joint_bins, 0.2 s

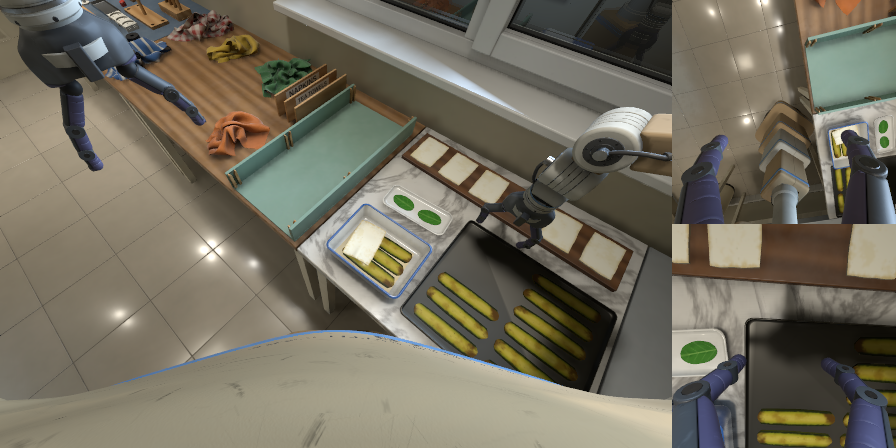R joints 87 51 -118 93 -59 -10 -96, 387 -406 93, 8 -7 -99, -67 -74 0, 87, tips 0 -52 146, 0 51 147. L joints 141 29 -126 104 -72 39 -75, 378 269 397, 0 0 -100, 61 -79 0, 126, tips 0 75 146, 0 -74 147. Torso joints 591. Base. Head 0 60. Camera 84 -1 663, 50 0 -87, 0 -100 0

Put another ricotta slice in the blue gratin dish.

131 141 119 107 138 142 98 176 128 128 128 128 128 128 128 128 128 128 128 128 128 255 128 128 128 128 128 128 128 128 128 128 128 128
